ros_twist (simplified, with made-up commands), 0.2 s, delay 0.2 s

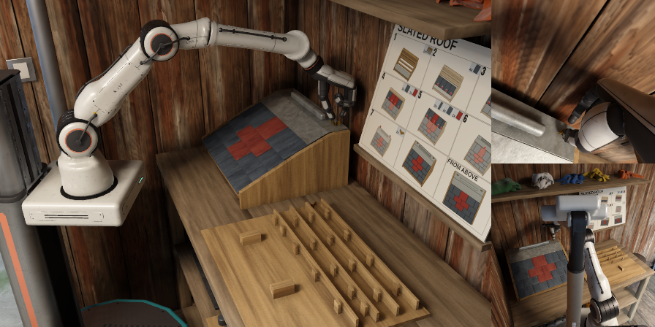R 826 302 252, 6 2 -100, 95 29 6, 3, tips 22 49 177, 22 84 178, 9 62 105, -14 57 94, -30 56 84. Base. Camera 689 -1356 928, -9 88 -46, 100 8 -4

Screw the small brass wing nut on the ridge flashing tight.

twist: {linear: {x: 0.001, y: 0.001, z: -0.003}, angular: {x: 0.00, y: 0.00, z: 0.00}}
gripper: {position: 0.003}
thumb: {thumb_x: 0.000, thumb_y: 0.000, thumb_z: 0.000}
index: {index_x: 0.000, index_y: 0.000, index_z: 0.000}
middle: {middle_x: 0.000, middle_y: 0.000, middle_z: 0.000}
ring: {ring_x: 0.000, ring_y: 0.000, ring_z: 0.000}
little: {little_x: 0.000, little_y: 0.000, little_z: 0.000}
cmd_vel: {linear: {x: 0.000, y: 0.000}, angular: {z: 0.00}}
